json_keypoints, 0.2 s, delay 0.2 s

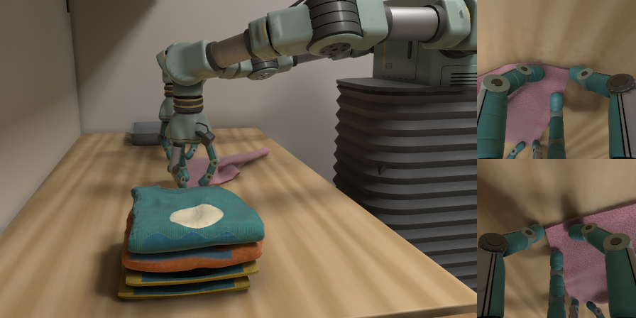R 653 -92 19, 0 10 -99, -74 67 7, 34, tips 0 -25 147, 22 12 147, -21 13 147. L 641 133 19, 0 -11 -99, 66 75 -8, 34, tips 0 25 147, 21 -12 147, -22 -13 147. Base. Camera 705 1041 289, -18 -95 -24, -98 18 0
{"right": {"points": [652.8, -104.5, 138.8, 673.2, -109.9, 17.7, 633.2, -74.2, 21.3], "thumb": [0.0, -25.1, 146.9], "index": [21.7, 12.3, 146.8], "middle": [-21.1, 12.8, 147.2]}, "left": {"points": [641.1, 146.5, 138.3, 658.5, 153.7, 16.7, 623.2, 113.3, 21.2], "thumb": [0.0, 25.1, 146.6], "index": [21.3, -12.5, 146.7], "middle": [-21.7, -12.6, 146.7]}, "base": [0.0, 0.0, 0.000]}

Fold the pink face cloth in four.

{"right": {"points": [652.7, -104.0, 136.4, 673.2, -109.5, 15.3, 633.0, -73.6, 18.9], "index": [22.1, 12.1, 146.8], "middle": [-21.2, 13.0, 147.1]}, "left": {"points": [640.5, 146.1, 132.8, 658.1, 153.5, 11.2, 622.3, 112.5, 15.8], "thumb": [0.0, 25.4, 146.7], "index": [21.7, -12.6, 146.7], "middle": [-22.1, -12.7, 146.8]}, "base": [-0.1, 0.1, 0.000]}
